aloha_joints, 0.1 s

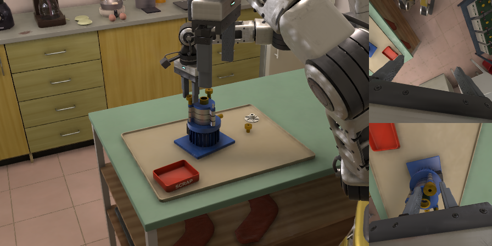R joints 101 33 -105 54 -77 88 -40, 584 -294 189, 0 0 -100, 86 -51 0, 39. L joints -11 144 51 83 -35 115 -143, 321 244 530, 0 0 -100, 0 100 0, 110. Torso joints 445. Base. Camera 110 899 804, 34 -81 -49, -93 -37 -3
[-0.196, 2.505, 0.885, 1.441, -0.612, 2.013, -2.500, 1.00, 1.761, 0.583, -1.835, 0.942, -1.351, 1.536, -0.704, 0.35, 0.445, 0.000, 0.000, 0.000]

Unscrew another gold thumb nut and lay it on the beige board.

[-0.196, 2.506, 0.886, 1.439, -0.611, 2.013, -2.500, 1.00, 1.789, 0.575, -1.900, 0.940, -1.302, 1.513, -0.243, 0.35, 0.445, 0.000, 0.000, 0.000]
